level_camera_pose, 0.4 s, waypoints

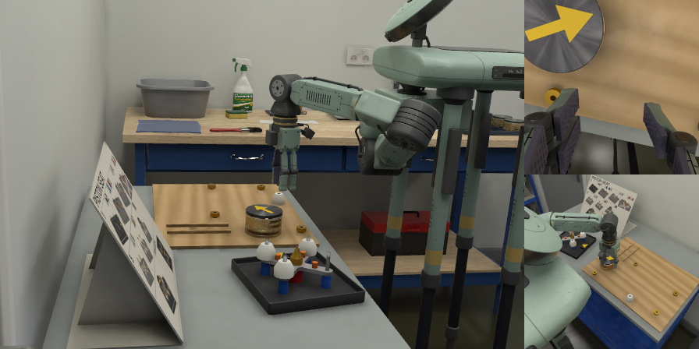R 74 439 1624, 0 100 -1, -41 1 91, 56. Base. Camera 1415, 1 25 97, 100 -5 0
R518610656500600499459501591056 B500500500

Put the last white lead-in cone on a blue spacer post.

R519616696501600500463500593056
